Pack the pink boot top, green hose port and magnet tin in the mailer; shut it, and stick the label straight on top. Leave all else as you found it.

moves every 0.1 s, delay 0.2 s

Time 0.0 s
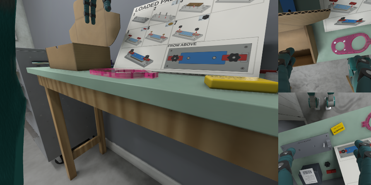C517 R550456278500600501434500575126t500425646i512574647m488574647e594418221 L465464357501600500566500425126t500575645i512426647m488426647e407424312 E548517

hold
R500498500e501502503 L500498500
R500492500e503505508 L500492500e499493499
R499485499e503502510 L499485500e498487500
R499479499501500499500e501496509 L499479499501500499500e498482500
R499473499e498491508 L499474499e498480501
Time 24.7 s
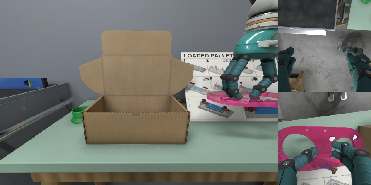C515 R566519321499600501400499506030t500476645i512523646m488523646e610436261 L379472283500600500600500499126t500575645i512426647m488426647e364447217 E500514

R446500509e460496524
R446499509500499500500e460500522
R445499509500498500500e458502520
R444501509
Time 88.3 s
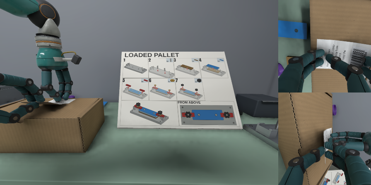C515 R433523315500547588500412547000t500493645i512507646m488507646e500463267 L435526337500600501499501400002t500511645i512492646m488491646e398446274 E500514

hold
Li500497501
Rt500504498i500495497m500496498
R500497501t500502499i500498499m500499499 Lm500498502
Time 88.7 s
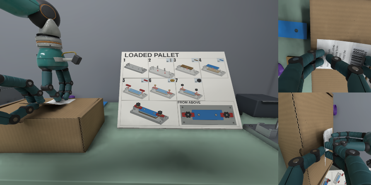C515 R433523314500547588500412547000t500493645i512507646m488507646e500463267 L435526337500600501499501400002t500511645i512492646m488491646e398446274 E500514

R500496501t500499500i500501500m500501500
R500496502t500498500i500502500m500502500 Li500496502
R500496501t500497500i500504500m500504500
R500496500t500496500i500505500m500505500
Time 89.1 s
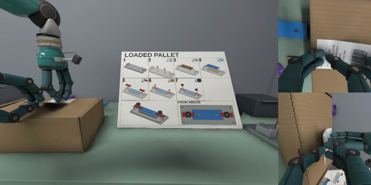C515 R433522315500547588500412547000t500492645i512507646m488507646e500463267 L435526337500600501499501400002t500511645i512492646m488491646e398446274 E500514

R500497498498500500500t500493499i500506500m500506500 Lm500497503
R500497496497500500500t500494499 Li500495503
R500498493496500500500t500496499m500503501
R499498489494500500500 Lm500496503
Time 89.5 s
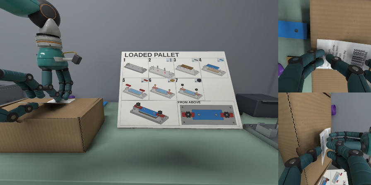C515 R433521315500548588500412548012t500484646i512513646m488513646e501462268 L435526337500600501499501400002t500511645i512492646m488492646e398446274 E500514

R498497485492500500500t500501498 Li500494502m500495503
R498496481489499500500t500502498 L499512499t500498500i500493502m500493503
R498496481489499500500t500503498 Lt500499501i500492503
R497497486492499500500t500504498 Li500491503m500490504
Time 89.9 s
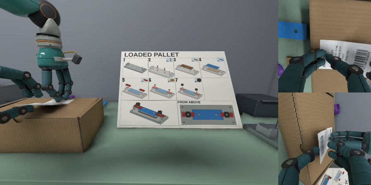C515 R434520311501556583501417556017t500480646i512514646m488515647e502460268 L435526336500600500499500400000t500510645i512493646m488495646e398446274 E500514

Rt500503499 Li500493503m500489504
Rt500501501 Lm500489504
Lt500501501m500489504
Lm500488504
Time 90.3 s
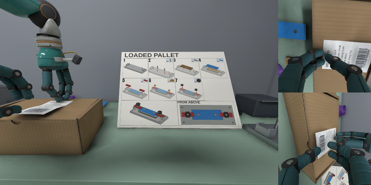C515 R433519307500563578500422563014t500484645i512514646m488515647e503459270 L435526336500600501499501400000t500509645i512491646m488494646e398446275 E500514

R500501502 Lm500489503
Lm500488503
R506498501498500500500 L497510502t500508501i500488502m500482503
R520490497494500500500 L497506502t500509501i500487502m500481503
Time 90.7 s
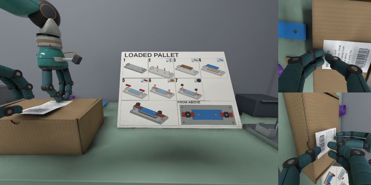C515 R433519307500563578500422563014t500483646i512514646m488515647e503458270 L435526336500600501499501400001t500509645i512491646m488492646e397446275 E500514

R534484497491501500500 L497501501t500510501i500486502m500482503
R545482500489501500500e546482526 L498496501t500508501i500488502m500484503
R552482504489500499500t500493500i500508501m500508500 L497494494498500499500t500501500
R556482508489500499500t500485500i500516501m500516500 L496495480496500499500t500498499i500502499m500499500
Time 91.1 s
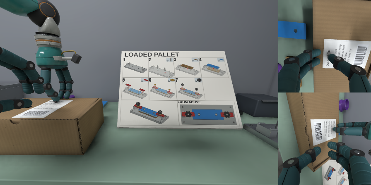C515 R444515305500570572501428570014t500483646i512514646m488515647e512453274 L435525336500600500499500400020t500518646i512481647m488480647e397445274 E500514

R555483510489500500500 L495502475495499500500i500507499m500509499e491495491
R555483513489500500500i500510500 L496510485m500512498e497499497
R551484515490501500500 L499512496t500499500i500505499
R541487513493501499500 L500508500
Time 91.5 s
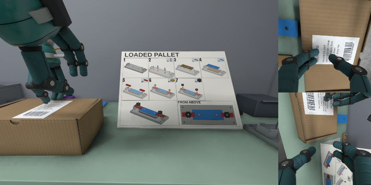C515 R468507308499580560500440580041t500470646i512528647m488528647e537446284 L433525329500600496500496400020t500517645i512481647m488478648e394444271 E500514

R527492509495500499500 L499503499m500503500
R511497504 L499497499i500501500
L499494491
R500501500 L500495474
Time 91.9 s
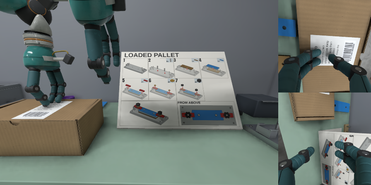C515 R482502312500585552500448585045t500469646i512530647m488531647e556444286 L433526328500600496500496400015t500517645i512485646m488485646e394444270 E500514

L500502468m500499500
L500510481m500499500
L500512496
L500508501
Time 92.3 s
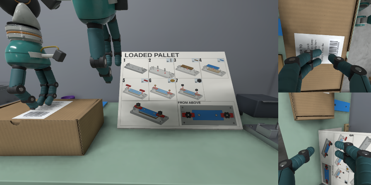C515 R483502313500585552500448585045t500469646i512530647m488531647e557444286 L433525319501600496500496400014t500516645i512485646m488486647e389442265 E500514

L500502500
L500496499i500498501
L500493491i500498501m500497501e498494495
L500494475m500499500e490491485
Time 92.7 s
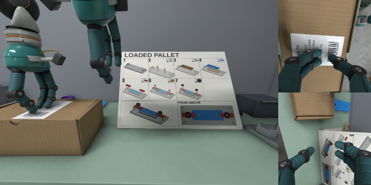C515 R483502313500585552500448585045t500469646i512530647m488531647e557444286 L432527318500600495500495400013t500516645i512486646m488486646e389443265 E500514

L500501470e488494484
L500509482
L500512495
hold
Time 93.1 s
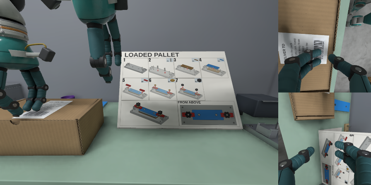C515 R483502313500585552500448585045t500469646i512530647m488531647e557444286 L433525309501600496500496400014t500516645i512485647m488485646e385440260 E500514

L500502500m500499501
L500496500
L504492500
L513493501
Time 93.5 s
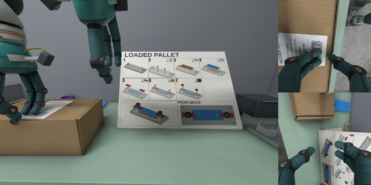C515 R483502313500585552500448585045t500469646i512530647m488531647e557444286 L432527309501600495500495400013t500516645i512486646m488486646e385441260 E500514

L515500500
L508509500
L502512500
hold
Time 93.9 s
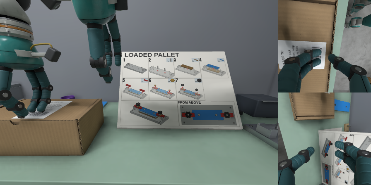C515 R483502313500585552500448585045t500469646i512530647m488531647e557444286 L437526309501600495500495400014t500516645i512485647m488485647e387440262 E500514

L499503500
L499497500
L499493509
L500493526
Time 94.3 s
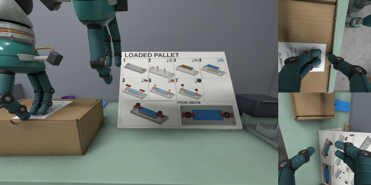C515 R483502313500586552500448586045t500469646i512530647m488531647e557444286 L437527309500600495500495400014t500516645i512485647m488485647e387440263 E500514

L501499530e516502516
L501508518
L500511505
hold
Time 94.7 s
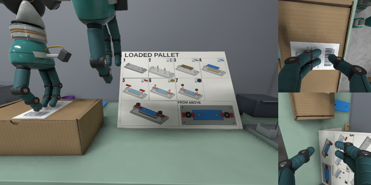C515 R483502313500585552500448585045t500469646i512530647m488531647e557444286 L437525318501600495500495400014t500516645i512485647m488485647e391441266 E500514

L499502498
L499496498
L499493507
L500493526
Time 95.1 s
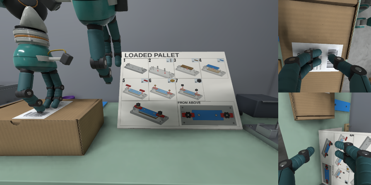C515 R483502313500585552500448585045t500469646i512530647m488531647e557444286 L437527319501600495500495400014t500516645i512485647m488485646e392442267 E500514

L501499531
L501508518
L500511505
hold
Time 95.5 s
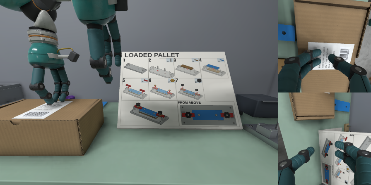C515 R483502313500585552500448585045t500469646i512530647m488531647e557444286 L437525328501600495500495400014t500516645i512485647m488485647e395443271 E500514

L499502498
L499497499
L498487499t500508500i500490500m500490501
L497473499t500515500i500484500m500483500e499487493
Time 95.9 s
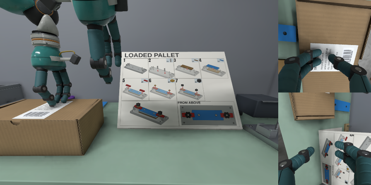C515 R483502313500585552500448585045t500469646i512530647m488531647e557444286 L437526328500600495500495400014t500516645i512485647m488485646e396445272 E500514

L489468497m500486500e495485489
L472472494e485489482
L458478491
L452478491i500499500
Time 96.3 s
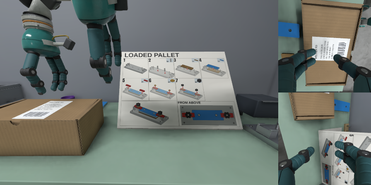C515 R483502313500585552500448585045t500469646i512530647m488531647e557444286 L433515327500600495500495400041t500530646i512471647m488471647e395440269 E500514

L451480490
L451479491500501500500
L454480491e484498479
L460484492e489497483
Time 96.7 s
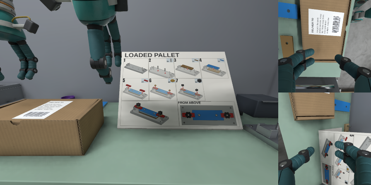C515 R483502313500585552500448585045t500469646i512530647m488531647e557444286 L413506323501600495500495400044t500531645i512469647m488470647e384439258 E500514

L473490495
R500499500 L487495498
hold
hold
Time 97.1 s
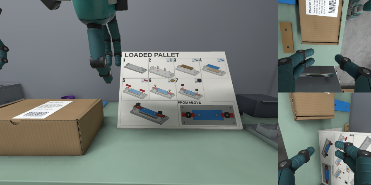C515 R483502313500585552500448585045t500469646i512530647m488531647e557444286 L398499321501600495499495400044t500531645i512469647m488470647e379438250 E500514

hold
hold
hold
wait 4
R500499500
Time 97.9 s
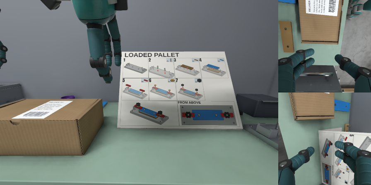C515 R483502313500585552500448585045t500469646i512530647m488531647e557444286 L398499321500600495499495400044t500531645i512469647m488470647e379438250 E500514

hold
hold
hold
hold
hold
